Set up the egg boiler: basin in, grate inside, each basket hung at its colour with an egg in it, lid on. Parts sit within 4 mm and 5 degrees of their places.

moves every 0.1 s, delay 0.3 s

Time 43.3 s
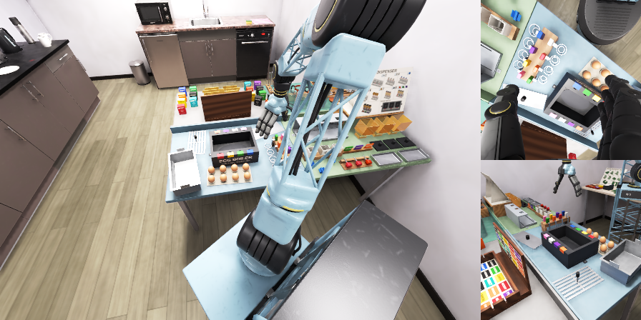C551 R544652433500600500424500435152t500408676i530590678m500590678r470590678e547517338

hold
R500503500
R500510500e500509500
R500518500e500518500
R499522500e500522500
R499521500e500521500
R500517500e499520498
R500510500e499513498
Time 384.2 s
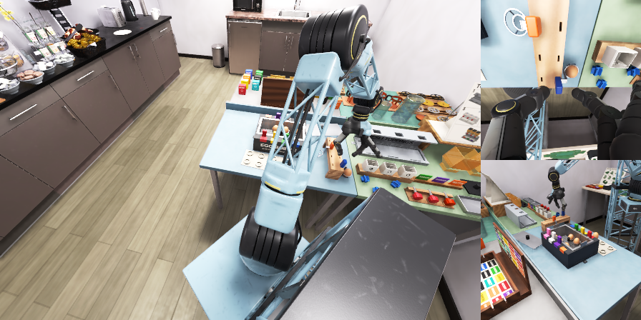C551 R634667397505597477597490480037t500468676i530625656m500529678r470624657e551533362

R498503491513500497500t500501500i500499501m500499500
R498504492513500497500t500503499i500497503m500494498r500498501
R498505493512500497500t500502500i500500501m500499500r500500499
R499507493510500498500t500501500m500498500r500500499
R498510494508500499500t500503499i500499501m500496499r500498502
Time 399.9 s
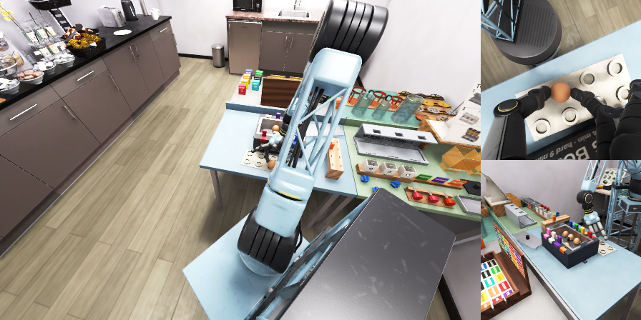C551 R544694405475594476424497565033t500470676i530619662m500527678r470615665e554532359

Ri500492505
Ri500492505
R500495499i500492505r500496502
R500487499i500492504r500494503
R506476502500497500500
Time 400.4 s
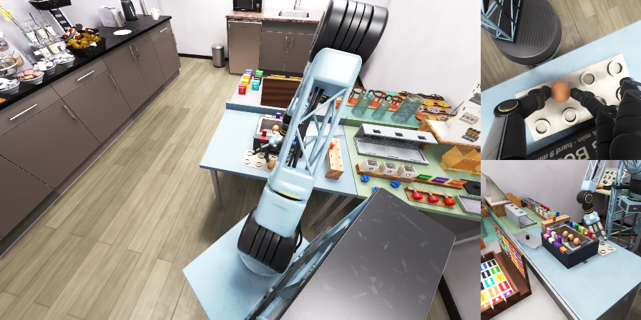C551 R544694405475594476424497565033t500471676i530607670m500527678r470608670e554532359

R515467507500493500500i500496502r500494503
R524459510500488500500i500495502r500494503
R531452512500484500500e502489482
R536451514499480500500r500495502e504493486
R540454516499476500500e505497492
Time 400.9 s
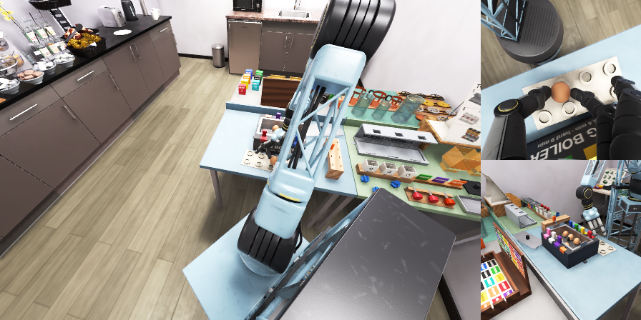C551 R549682406477594475420496559033t500471676i530599675m500527678r470601673e552526351

R539464517499471499500
R536477515499467499500
R533489514499465499500
R531497513500465500500
R529500512500465500500
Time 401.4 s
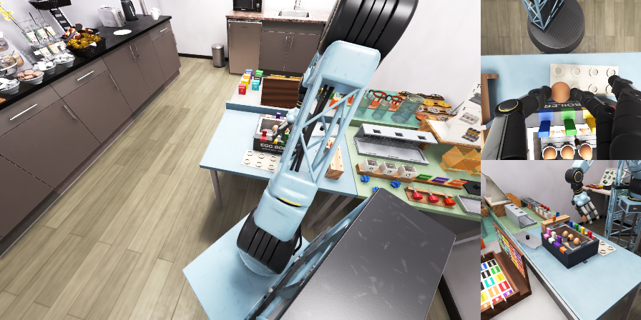C551 R569659414491594467402497519032t500471676i530595676m500527678r470595676e555525348

R528501512500465499500
R529503513500465499500
R531506512500465499500
R534515512500466499500
R537529514501468499500e520513507
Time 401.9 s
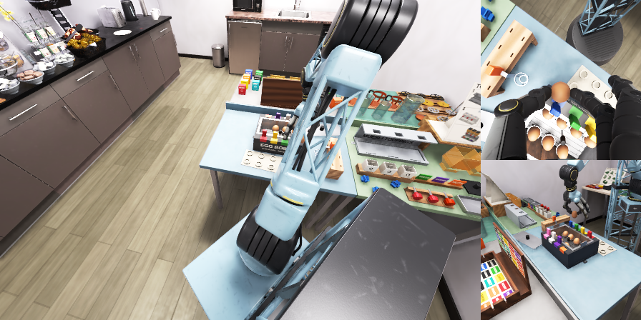C551 R587658422514594469414496450032t500471676i530595676m500527678r470595676e559528350

R537539514501473499500e525519511
R534543513501480499500e523522514
R524538509501487500500
R513530505501493500500
R505519502501497499500
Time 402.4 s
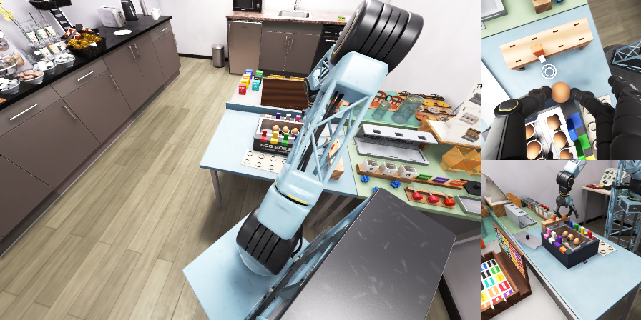C551 R605671429527594479448496415032t500471676i530595676m500527678r470595676e569536355

R500508501
hold
R500500500
hold
hold
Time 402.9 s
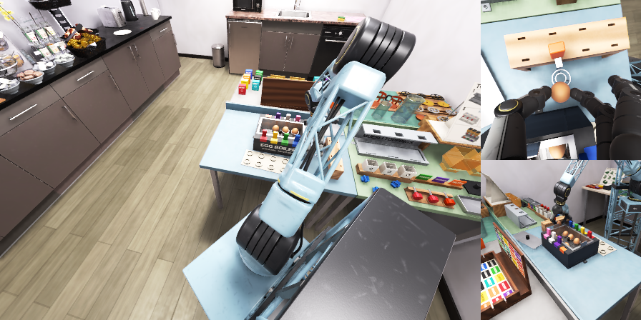C551 R610682431530594482456497410032t500471676i530595676m500527678r470595676e572540358

hold
R507504496
R514508492501499499500
R515515491501499498500
R511518494
R506519498
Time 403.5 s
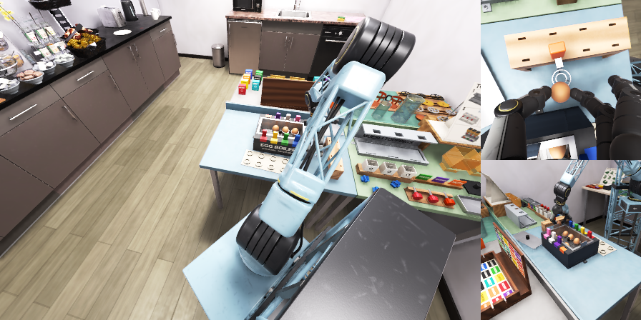C551 R613684429530594483457497410032t500471676i530595676m500527678r470595676e573541358

R502517499
R499510499
hold
hold
hold
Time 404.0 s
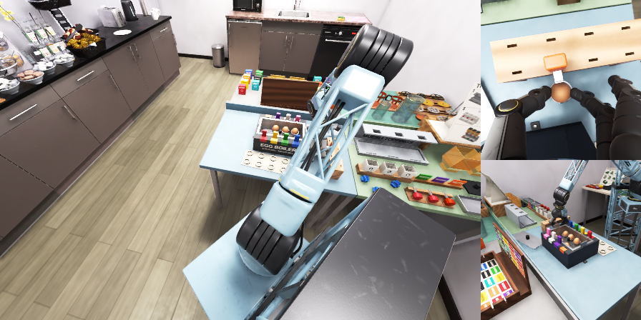C551 R616692428531593483457498410032t500471676i530595676m500527678r470595676e575545361

hold
R500500500
hold
hold
R500501500
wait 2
R500500500
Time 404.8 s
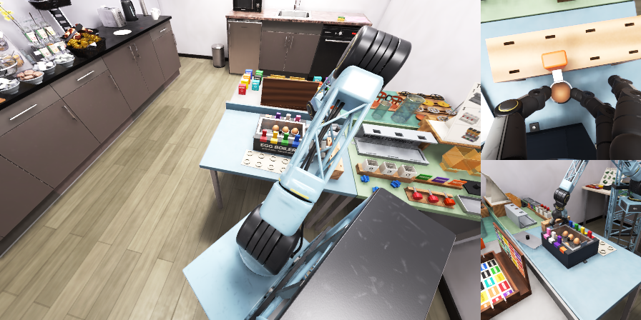C551 R616693428532593483457498410032t500471676i530595676m500527678r470595676e575545361

R500501500
hold
hold
R500501500
hold
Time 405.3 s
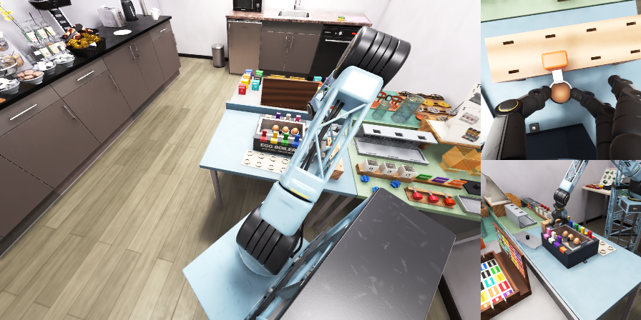C551 R616693428532593483457498410032t500471676i530595676m500527678r470595676e575545361

R499501500
hold
R500502500
hold
hold
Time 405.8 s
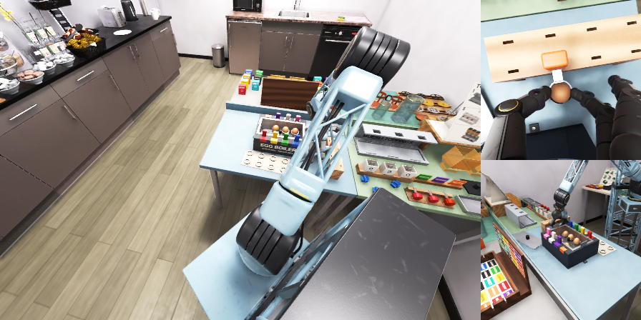C551 R616693428532593483457499410032t500471675i530595676m500527678r470595676e575545362

R500500500
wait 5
R499500499500497500500
R499500499500494500500
R499501499501492500500
R500501499501492500500
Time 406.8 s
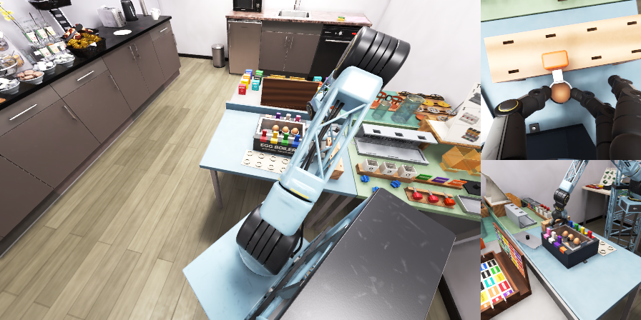C551 R616693428532593484460498408032t500471675i530595676m500527678r470595676e575545361

R500500499500495500500
hold
R500501500
hold
hold
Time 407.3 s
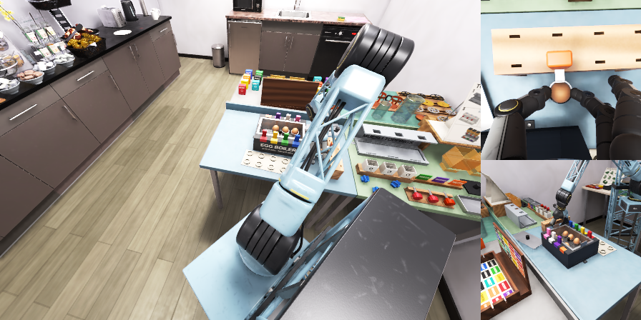C551 R616693428533593488468499405032t500471675i530595676m500527678r470595676e575544360

R500500500
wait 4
Rt500504499m500494499
Rt500499500m500499500
Rm500501500
Rt500499500
Rt500499500m500501500
Rt500499500m500501500
Rt500497500m500503500
Rt500497500
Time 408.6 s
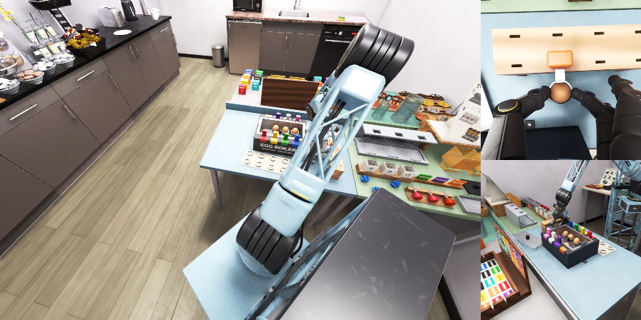C551 R616693428533593488468499405036t500469676i530595676m500529678r470595676e575544360

Rt500498500i500502499r500502499
Ri500515492r500515492
R500495500i500517491r500517491
R500488500i500516490r500516490
R500479500500503501500t500499500i500515489r500515489
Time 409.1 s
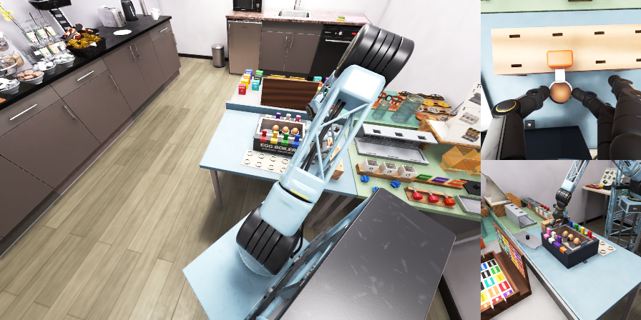C551 R616693428533593488468499405041t500467676i530598675m500531678r470598674e575544360

R501471500501507503500i500513490r500513490
R502462499502514506500i500509493r500509493
R502452499503522509500i500506496r500506496
R504452498505528511500
R506462496507530513500
